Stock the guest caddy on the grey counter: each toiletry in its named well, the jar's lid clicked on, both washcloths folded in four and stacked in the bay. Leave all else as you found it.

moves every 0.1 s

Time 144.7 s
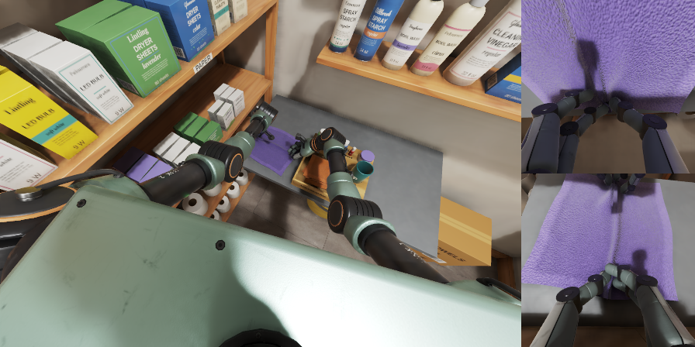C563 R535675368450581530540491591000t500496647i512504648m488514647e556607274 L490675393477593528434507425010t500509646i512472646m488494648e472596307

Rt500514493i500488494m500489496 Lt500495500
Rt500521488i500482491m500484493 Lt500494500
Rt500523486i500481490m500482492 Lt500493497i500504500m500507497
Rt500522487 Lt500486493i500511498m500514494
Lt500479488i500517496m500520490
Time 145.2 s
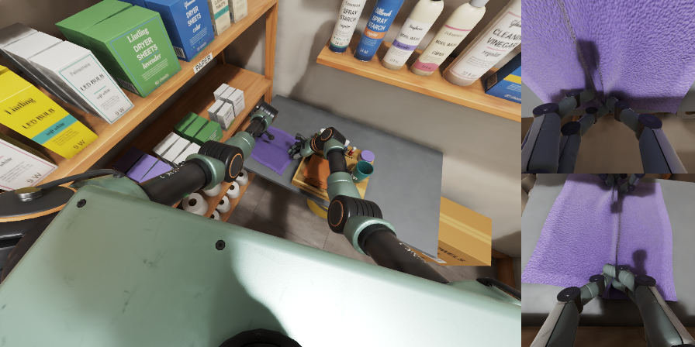C563 R535675368450581530540491591000t500498646i512501647m488513647e556607274 L490675393477593528434507425006t500506646i512473646m488495648e472596307

Rt500521487 Lt500479487i500516495m500521489
Lt500483490
Li500510497
hold
hold
hold
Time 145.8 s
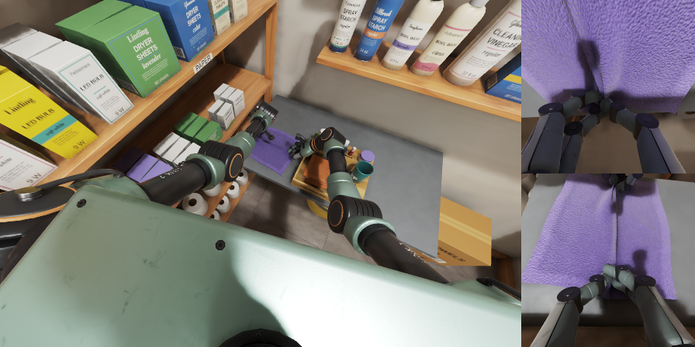C563 R535675368450581530540491591000t500498646i512501647m488513647e556607274 L490675393477593528434507425000t500498642i512481645m488500646e472596307

R499487498498497503500 L499487497499500498500
R498472499497495506500 L500471497498500495500
R499458501497494507500 L500458497499501493500i500509497m500515492
R499453500498494507500 L499452497501501491500
R500453500499496506500 L499453498505501489500
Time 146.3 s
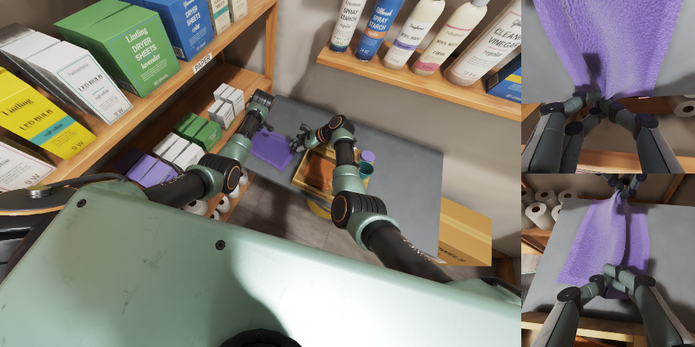C563 R535659368440577522532498595000t500498646i512501647m488513647e558605276 L491660391487595528435513426000t500497642i512482645m488501646e470604300

R502457502500498505500 L500457501509501488500
R508471514504504500500 L506471513514501488500i500509497
R516485529509510495500 L515485528518502489500
R520494538511513492500 L521496537518502492500
R523496541512514492500 L523498541517502493500
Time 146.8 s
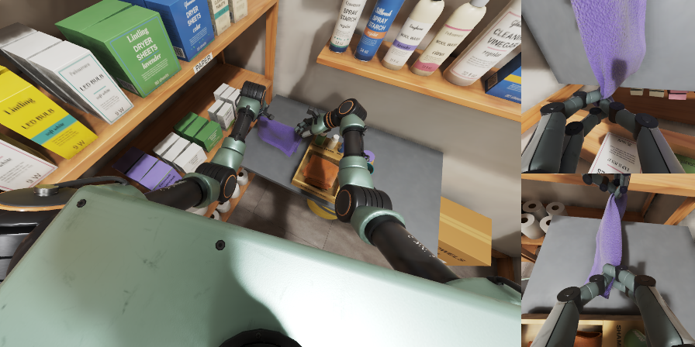C563 R541646380446576536542487590000t500498645i512501647m488513647e560601279 L497647403506585552438544435000t500497642i512483645m488501646e468607298

R522498539513515491500 L523499540516503494500
R522498539513515490500 L523498540516503495500
R518497536512513491500 L520498535514502495500
R516498530510512493500 L517499530512502496500t500487492
R510499518507508495500 L511499519508502498500
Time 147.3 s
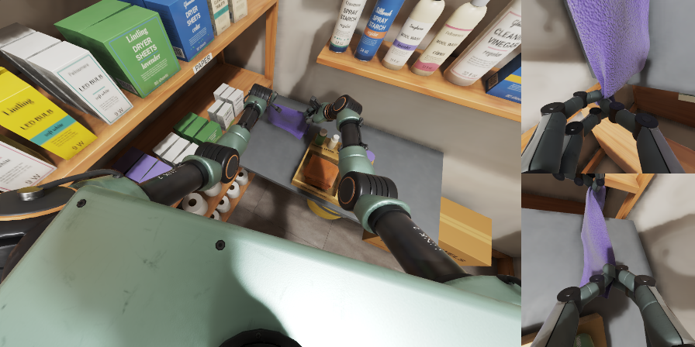C563 R552646400469572563558462572000t500498645i512501647m488513647e560595285 L508646424516568571440564452000t500497642i512483645m488501646e470596308

R504499506 L505499507
L500499499
hold
hold
hold
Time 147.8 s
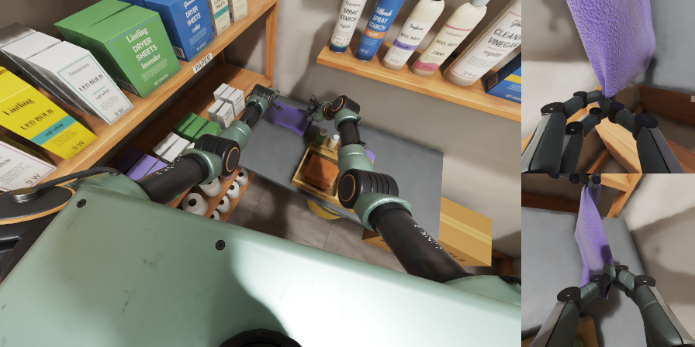C563 R553646402473571565559459569000t500498645i512501647m488513647e560594285 L509646426517566573440566454000t500497642i512483645m488501646e470594310

hold
hold
hold
hold
hold
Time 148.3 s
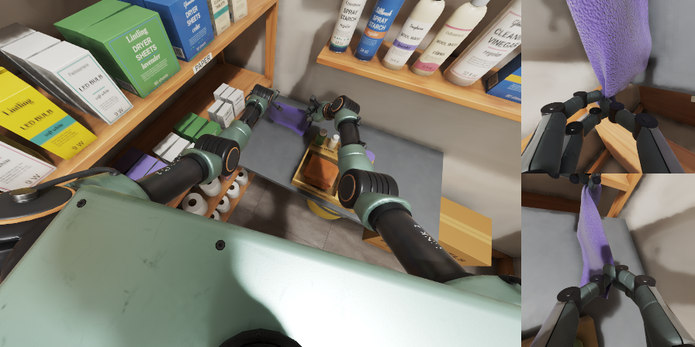C563 R553646402473571565559459569000t500498645i512501647m488513647e560594285 L509646426517566573440566454000t500497642i512483645m488501646e470594310

hold
hold
hold
hold
hold
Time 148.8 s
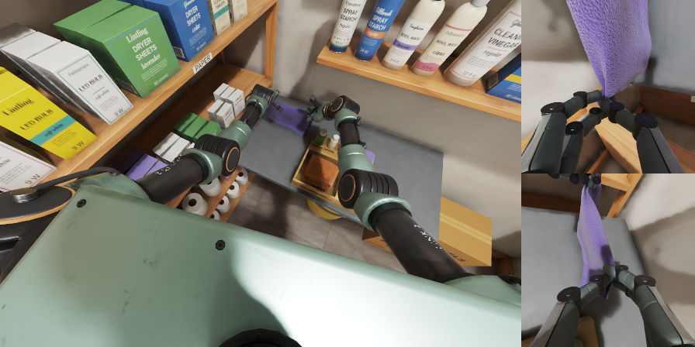C563 R553646402473571565559459569000t500498645i512501647m488513647e560594285 L509646426517566573440566454000t500497642i512483645m488501646e470594310

hold
hold
R497506491499499505500 L496506491498501501500
R493515484499498510500 L492513484496501503500
R491520480499497510500 L489519480495501503500
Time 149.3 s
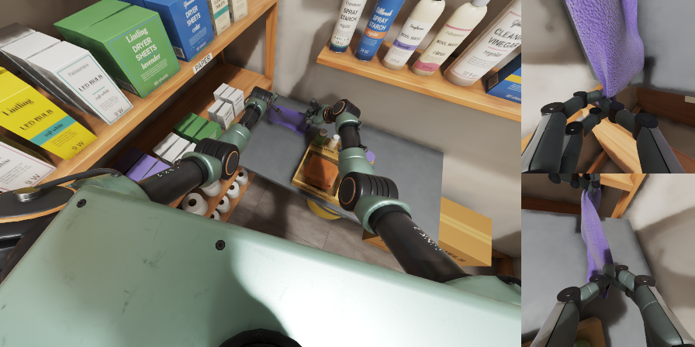C563 R552648400469570564560462570000t500498645i512501647m488513647e561597283 L508649424517568571439564453000t500497642i512483645m488501646e469597307

R490520479499496506500 L489519479496500501500
R489520479498491498500 L488520479495495496500
R488520478496487492500 L487520479494491493500
R487518478496489493500 L487519478494493494500
R487518477496494497500 L488518477495496498500
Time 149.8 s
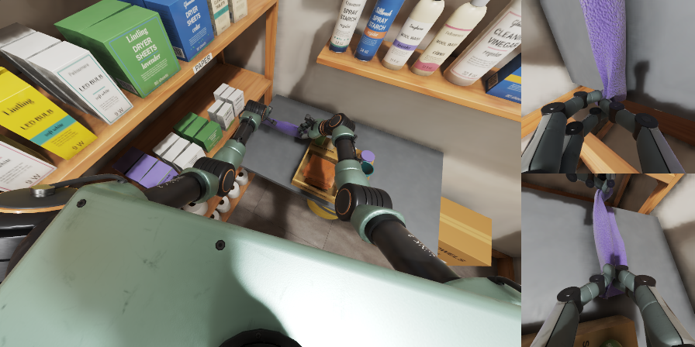C563 R546661388459573554548466581000t500498645i512501647m488513647e559602278 L501661412515575565447561442000t500497642i512484645m488501646e466607299

R488516477493498500500 L488516477492499503500i500508497
R488515476490499502500 L488515476488501507500
R488514476490496503500 L487513477487501508500
R487515475491492503500 L486514476488501508500
R489513476493487502500 L486512478489501507500t500486492
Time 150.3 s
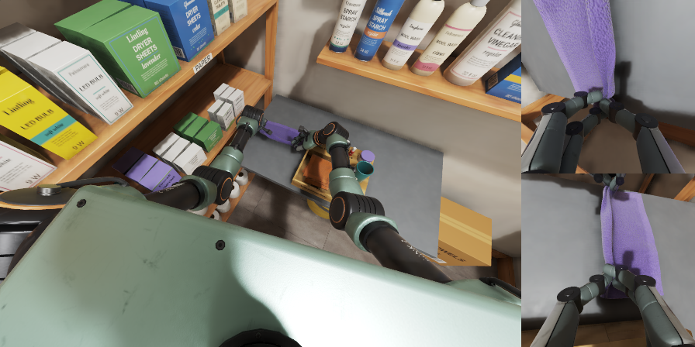C563 R539670375454580539542481589000t500498645i512501647m488513647e557606275 L494670399507587549441543431000t500497642i512484644m488501646e464610295

R491510479495485501500 L488509481491500506500
R495505487497489501500 L492505488494500504500
L498501495
hold
hold
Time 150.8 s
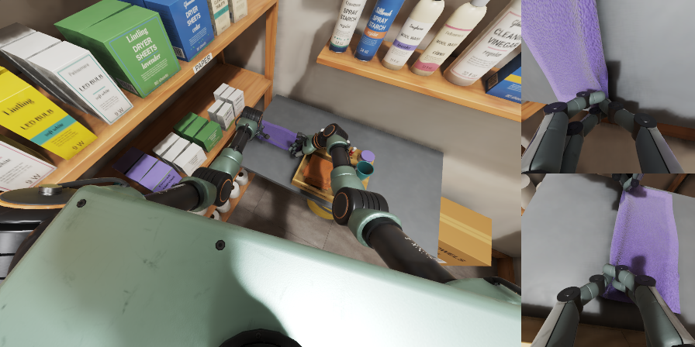C563 R536673370447580528528486595000t500498645i512501647m488513647e559603277 L491673394502591541439533428000t500496642i512488643m488501646e464611295

hold
hold
R500498499
hold
hold
R500498498
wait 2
Rt500516490i500488493m500486494 Lt500491494i500502499m500511494
R499498498t500497497i500505498m500499498 L499498498t500509501i500494502m500494499
